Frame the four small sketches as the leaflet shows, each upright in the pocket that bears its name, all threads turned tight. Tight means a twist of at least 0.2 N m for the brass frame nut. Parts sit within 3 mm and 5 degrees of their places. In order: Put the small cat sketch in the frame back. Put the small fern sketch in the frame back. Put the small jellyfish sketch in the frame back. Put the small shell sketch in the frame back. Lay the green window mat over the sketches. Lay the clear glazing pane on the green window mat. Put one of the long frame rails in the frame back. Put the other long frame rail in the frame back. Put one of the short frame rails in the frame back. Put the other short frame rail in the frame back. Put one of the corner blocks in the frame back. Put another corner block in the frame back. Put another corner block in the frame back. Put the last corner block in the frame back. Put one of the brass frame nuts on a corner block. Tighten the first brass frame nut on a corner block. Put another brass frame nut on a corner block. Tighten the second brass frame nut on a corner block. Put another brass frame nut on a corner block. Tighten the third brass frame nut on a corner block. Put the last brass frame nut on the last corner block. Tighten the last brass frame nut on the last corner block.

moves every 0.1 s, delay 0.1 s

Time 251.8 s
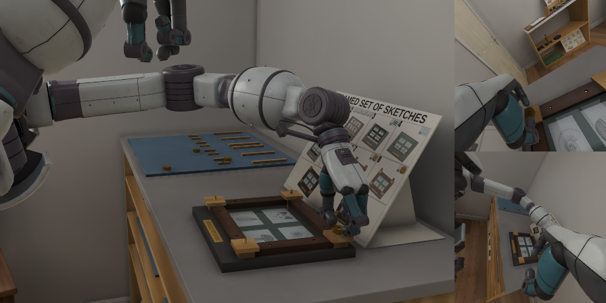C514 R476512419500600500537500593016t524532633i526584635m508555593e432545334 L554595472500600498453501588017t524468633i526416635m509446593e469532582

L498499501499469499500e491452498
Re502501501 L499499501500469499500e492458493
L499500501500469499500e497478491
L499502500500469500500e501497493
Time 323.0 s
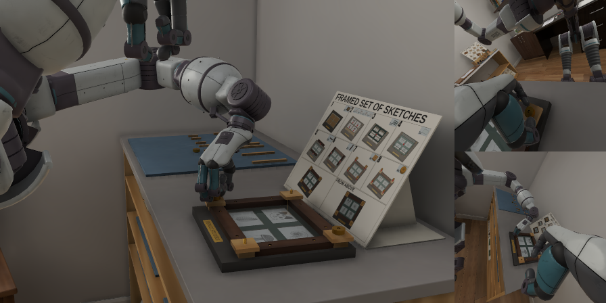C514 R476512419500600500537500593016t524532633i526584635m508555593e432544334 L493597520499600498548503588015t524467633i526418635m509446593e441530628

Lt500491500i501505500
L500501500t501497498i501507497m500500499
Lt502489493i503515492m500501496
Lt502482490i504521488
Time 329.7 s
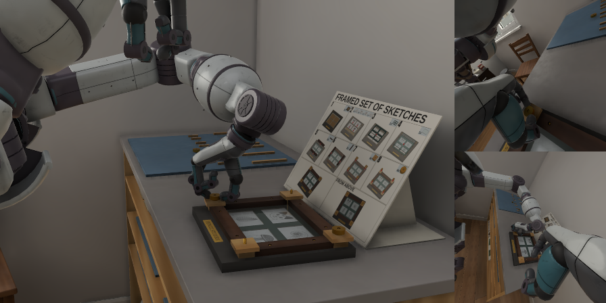C514 R476512419500600500537500593016t524532633i526584635m508555593e432544334 L491597520498600500591502459015t527467633i526419635m509445580e461522597

Lt498503500m500500507
Lt498499500i499499500m500500508
Lm500501506
Lm500501505
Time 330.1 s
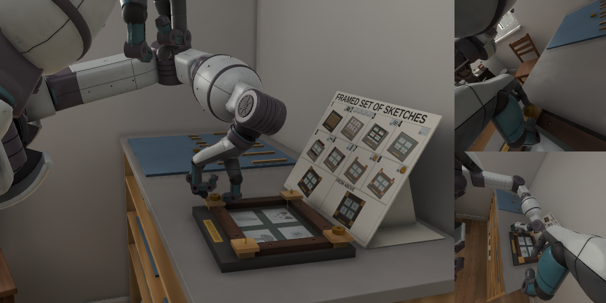C514 R476512419500600500537500593016t524532633i526584635m508555593e432544334 L491598520498600500591502459019t525469633i525414635m509445590e461522597

hold
Lm500500502
L500498500e499495499
L500487501e497489500
L500474504500498500500t500503500i500498500e494485504
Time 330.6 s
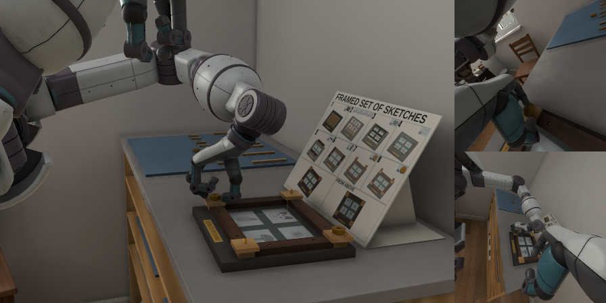C514 R476512419500600500537500593016t524532633i526584635m508555593e433545335 L491597520498600500591502459018t524468633i525414635m509446593e461520597

L498465519500489500500e485481519
L495466536500479500500e475484537
L494479553500471500500e466492552
L493493562500466501500e460498557
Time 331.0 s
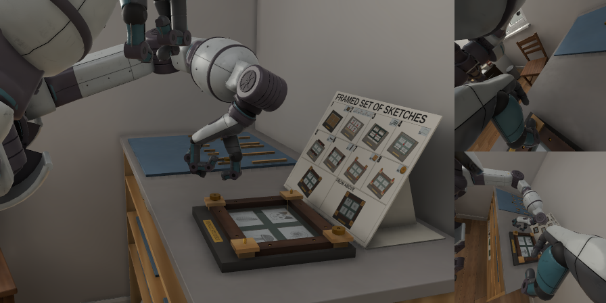C514 R476512419500600500537500593016t524532633i526584635m508555593e432545334 L490583530499600500598501479022t524471633i525412635m509446593e451514611

L493500566500464501500e453502560
L493501565500464500500e449503557
L492500564500464500500e445505554
L491500564499464501500e444508549
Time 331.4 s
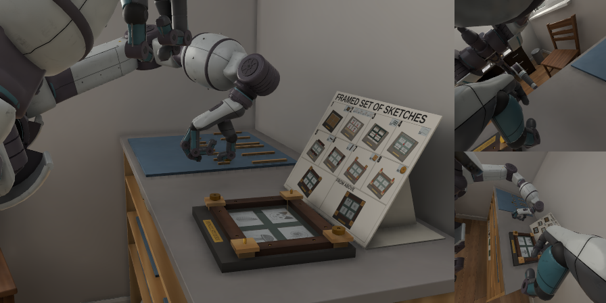C514 R476512419500600500537500593016t524532633i526584635m508555593e432545334 L487583558499600499595501532022t524471633i525412635m509446593e429515635

L492500564499465500500e442508544
L493500564500465500500e442507538
L493500564500464500500e440508534
L492500564500464500500e441516531
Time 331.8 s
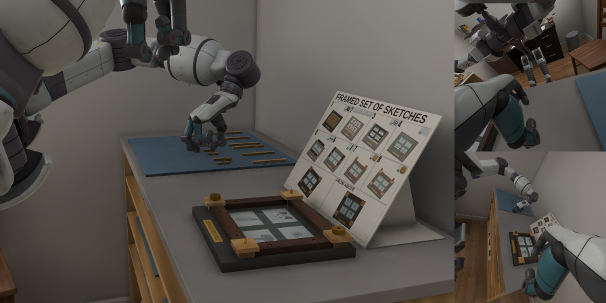C514 R476512419500600500537500593016t524532633i526584635m508555593e432545334 L483583586499600498565502576022t524471633i525412635m509446593e403518652

L491500564500465500500e440522528
L492500564500465500500e443518522
L492500564500464500500e444513517
L492500563501464499500e445511513
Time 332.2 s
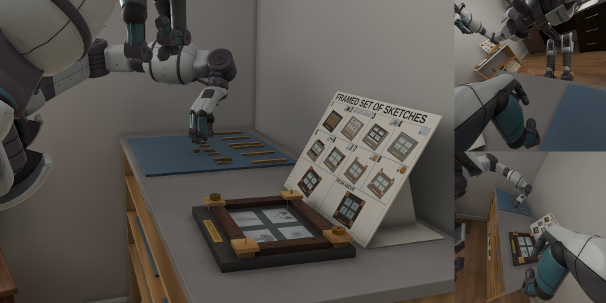C514 R476512420500600500537500593016t524532633i526584635m508555593e432545334 L480583613499600497516503599022t524471633i525412635m509446593e379526662

L492500563501465499500e450509509
L492500563501465499500
L493500563500464499500e456519506
L492501562500465499500e460519504
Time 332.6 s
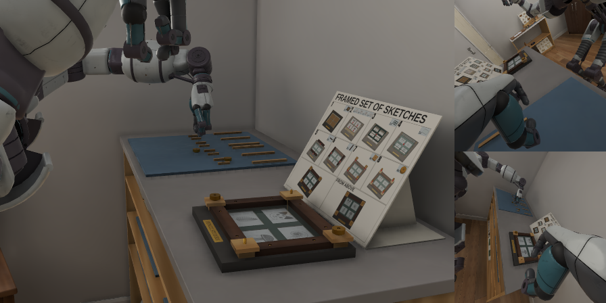C514 R476512419500600500537500593016t524532633i526584635m508555593e432545334 L476583641501600497464503593022t524471633i525412635m509446593e358532665

L492505560501467500500e465511501
L493510553501470500500
L496519537501478499500
L498529521502487499500
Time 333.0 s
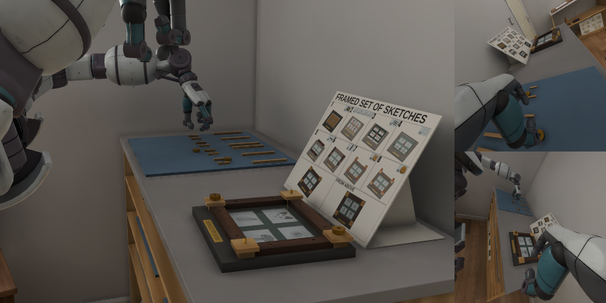C514 R476512419500600500537500593016t524532633i526584635m508555593e432545334 L473585665501600497425503566022t524471633i525412635m509446593e346537665

L500532509
L500528502
L500517499
hold
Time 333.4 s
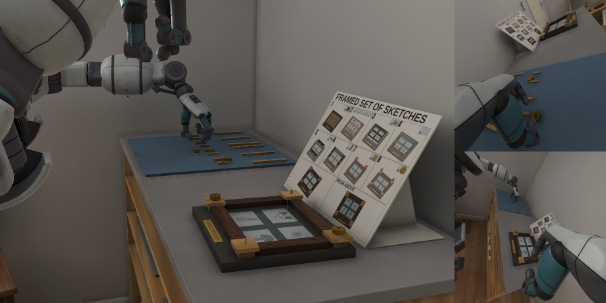C514 R476512419500600500537500593016t524532633i526584635m508555593e432545334 L473598669502600498420503560022t524471633i525412635m509446593e345540665

hold
hold
L501508499
L501515499e503500499
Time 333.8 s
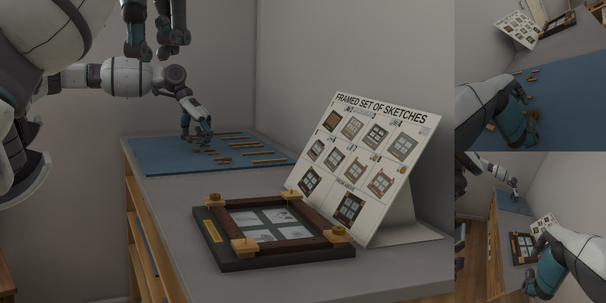C514 R476512419500600500537500593016t524532633i526584635m508555593e432545334 L473598669502600499420503560022t524471633i525412635m509446593e345540665

L501518500e502500500
L501514500
L500509500
hold
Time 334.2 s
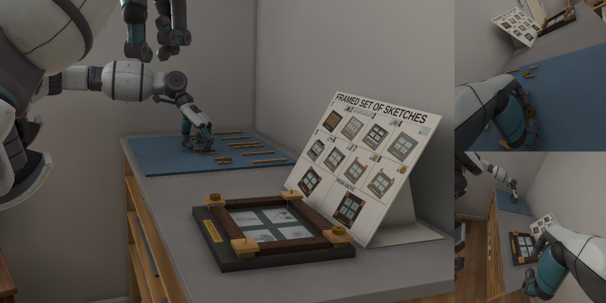C514 R476512419500600500537500593016t524532633i526584635m508555593e432545334 L473605668502600498420503561022t524471633i525412635m509446593e345541666

hold
Lt500498500i500501501
Lt499495500i500505501
Lt500492500i501508500
Lt500490500i501510500
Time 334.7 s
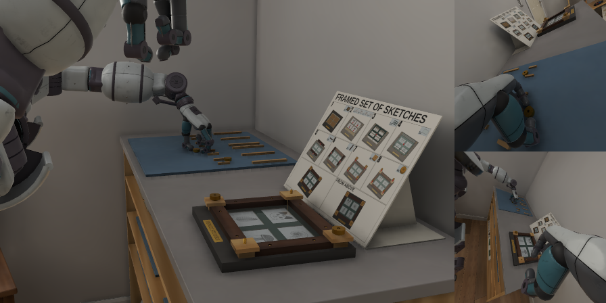C514 R476512419500600500537500593016t524532633i526584635m508555593e432545334 L473605668502600499420503560015t524467633i526417635m509446593e345541666

Lt500492500i501510500
Lt500506500i500500499
Lt500504498i500502498m500500499
L500501500t501500497i501504497m500501496
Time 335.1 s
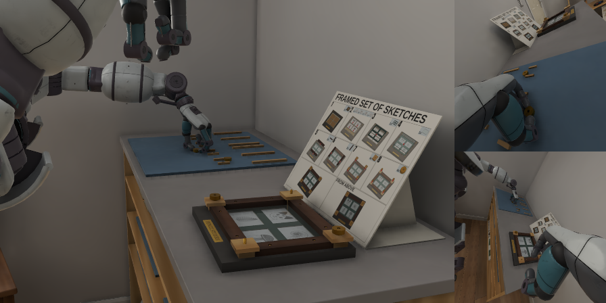C514 R476512419500600500537500593016t524532633i526584635m508555593e432545334 L473605669502600499420503560014t524467633i526421635m509446593e345541666

Lt501494498i501507498
Lm500500496
Lt500494499i501506499m500500496
Li501506498m500500496
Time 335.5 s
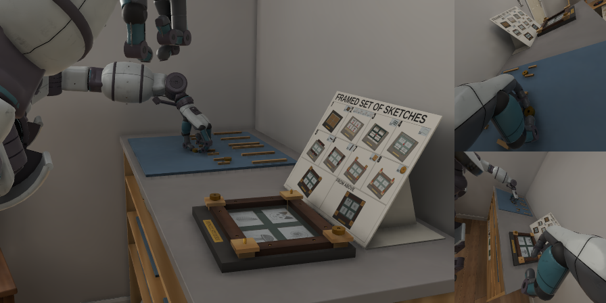C514 R476512419500600500537500593016t524532633i526584635m508555593e432545334 L473605669502600499420503560010t524465633i526424635m509446587e345541666

Li501506498m500500496
L500498500t500498499i500503499m500500496
L500487500m500500496
L501472499500499500500m500499498
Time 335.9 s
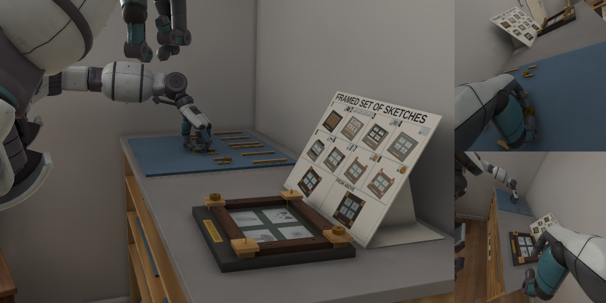C514 R476512420500600500537500593016t524532633i526584635m508555593e432545334 L473603669502600499420503560010t524464633i526423635m509446582e345540666

L502456494500496500500
L505449486500492500500e495486498
L510460472500484500500i501504498
L515479458500476500500i501505498m500499499
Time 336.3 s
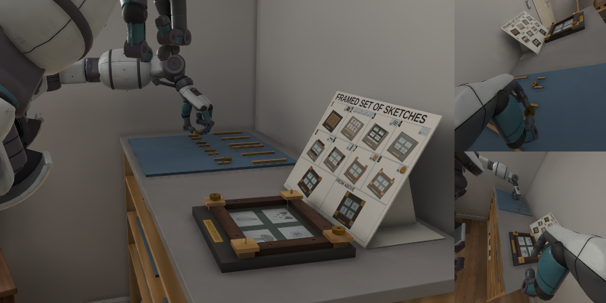C514 R476512419500600500537500593016t524532633i526584635m508555593e432545334 L476584662503600499413503549010t524464633i526423635m509445581e343536665

L516492454500473500500t501497499i501506498m500499498
L517497455500474499500t501496498
L516500455501475499500t501495498i501507497e510500501
L516501454501475499500m500500499e517503502
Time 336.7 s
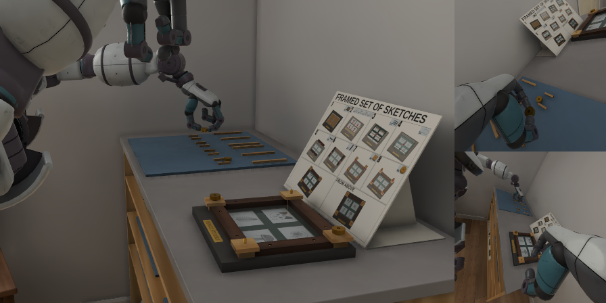C514 R476512419500600500537500593016t524532633i526584635m508555593e432545334 L483582643502600500401502513010t524464633i526423635m509444580e344535665

L517501454500474499500e527497501
L517500454500473499500
L518499451501472499500
L519500449501471500500
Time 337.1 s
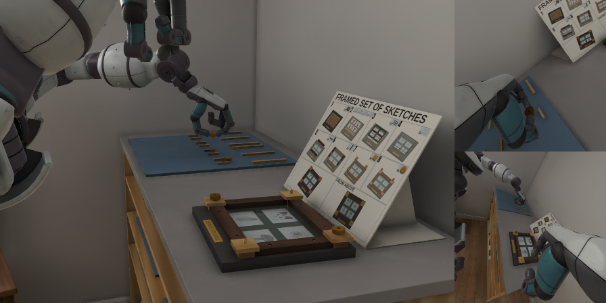C514 R476512419500600500537500593016t524532633i526584635m508555593e432545334 L490582623502600501404502473010t524464633i526424635m509444579e359531665

L520501447500470500500e567475489
L521501447500470500500e576472481
L521500446501469500500e582473474
L523500446501469501500e587476465
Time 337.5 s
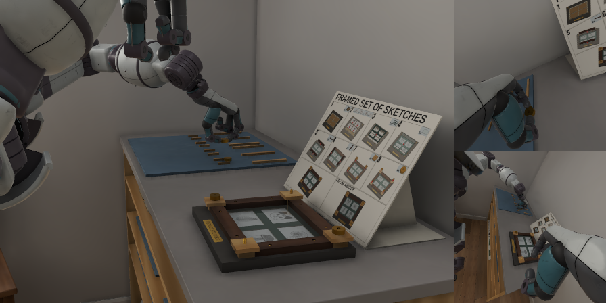C514 R476512419500600500537500593016t524532633i526584635m508555593e432545334 L498582601502600500426502433010t524464633i526424635m509444579e390521658

L524501447501469501500e586478457
L527501449501469501500e584485450
L529501450501469501500e580490444
L533501450501468502500e576496439
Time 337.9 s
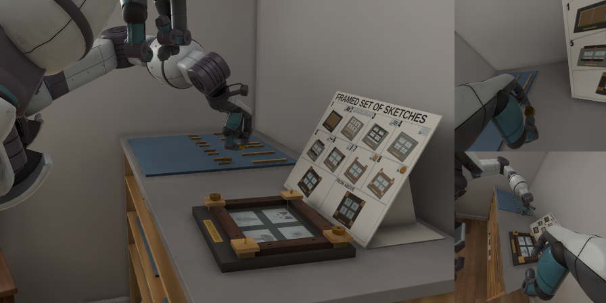C514 R476512419500600500537500593016t524532633i526584635m508555593e432545334 L510582579502600501463502407010t524464633i526424635m509444579e424514639

L536500449500466502500e571501434
L535501447500465501500e565505430
L533501444501465500500e555498426
L530501442500466500500e546488420
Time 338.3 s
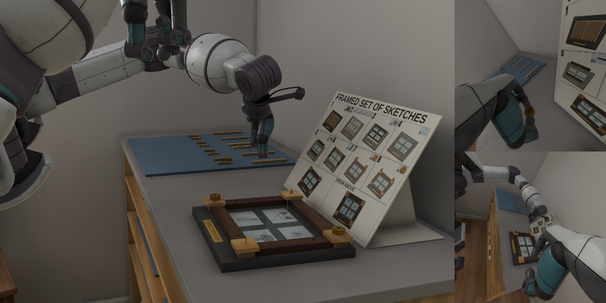C514 R476512420500600499537500593016t524532633i526584635m508555593e432545334 L525583557500600501515501401010t524464633i526424635m509444579e452514609

L528500442500466500500e537484417
L523506449500470500500e528491426
L518515460500477500500e521505444
L511524476500485499500e515520471
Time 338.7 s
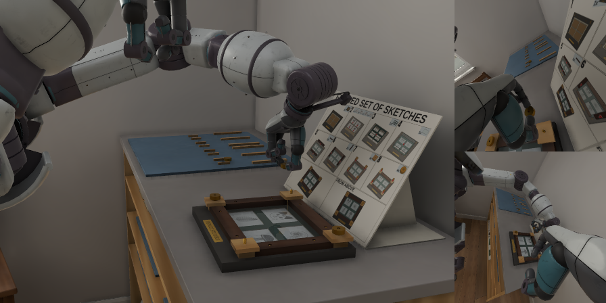C514 R476512419500600500537500593016t524532633i526584635m508555593e432545334 L535586535498600501556502417010t524464633i526424635m509444579e465512578

L505527490500493499500e510526492
L501520499e505519502
Lt500496499e501507503
L500500500t500497499i501505498
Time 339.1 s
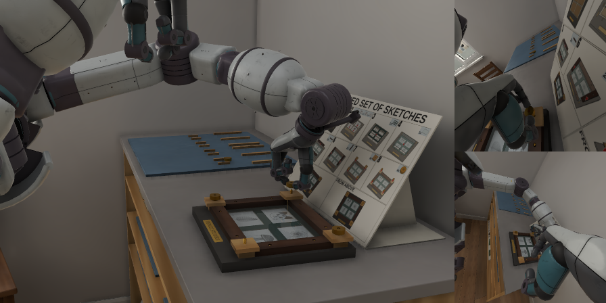C514 R476512420500600500537500593016t524532633i526584635m508555593e432545334 L537594533499600501561502421010t524464633i526424635m509444579e468519576

Lt500499499i501504498
Lm500500501
L500501500499500500500m500500502
L500502499
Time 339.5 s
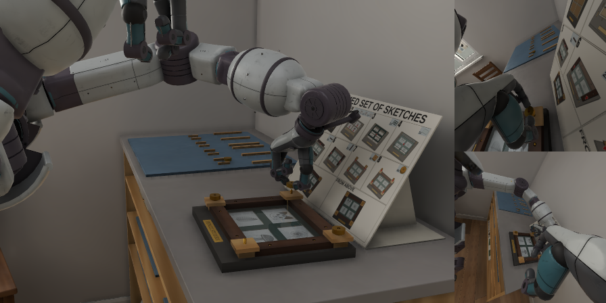C514 R476512419500600500537500593016t524532633i526584635m508555593e432545334 L537594532499600500561501421011t524465633i527423635m509444580e468519576

L500503499
L500505499
L500506500
L500506500
